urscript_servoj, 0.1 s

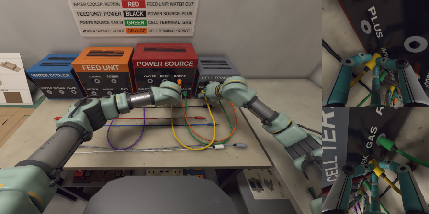R joints 53 41 -49 99 60 -79 -106, 676 -240 69, 74 14 -66, -68 17 -72, 18, tips 0 -11 142, 18 9 146, -17 9 146. L joints 72 7 -82 83 50 -87 -67, 677 -59 60, 76 -12 -64, 65 18 74, 16, tips 0 9 141, 18 -8 146, -17 -8 146. Torso joints 341. Base. Head 0 45. Camera 108 -2 528, 71 0 -71, 0 -100 0
servoj([0.9311, 0.7144, -0.8523, 1.7276, 1.0442, -1.3733, -1.8472]) # right
rq_move(224) # right
set_thumb([0.000, -0.011, 0.142]) # right
set_index([0.018, 0.009, 0.146]) # right
set_middle([-0.017, 0.009, 0.146]) # right
servoj([1.2636, 0.1178, -1.4394, 1.4461, 0.8741, -1.5237, -1.1649]) # left
rq_move(227) # left
set_thumb([0.000, 0.009, 0.141]) # left
set_index([0.018, -0.008, 0.146]) # left
set_middle([-0.017, -0.008, 0.146]) # left
set_torso([0.341])
set_base([0.000, 0.000, 0.0000])
set_head([-0.0011, 0.7796])

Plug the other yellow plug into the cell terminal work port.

servoj([0.9220, 0.7200, -0.8371, 1.7545, 1.0533, -1.3996, -1.8352]) # right
rq_move(203) # right
set_thumb([0.000, -0.021, 0.144]) # right
set_index([0.023, 0.014, 0.146]) # right
set_middle([-0.022, 0.014, 0.146]) # right
servoj([1.2637, 0.1221, -1.4369, 1.4689, 0.8829, -1.5474, -1.1501]) # left
rq_move(203) # left
set_thumb([0.000, 0.022, 0.144]) # left
set_index([0.024, -0.013, 0.146]) # left
set_middle([-0.023, -0.013, 0.146]) # left
set_torso([0.340])
set_base([0.000, 0.000, 0.0001])
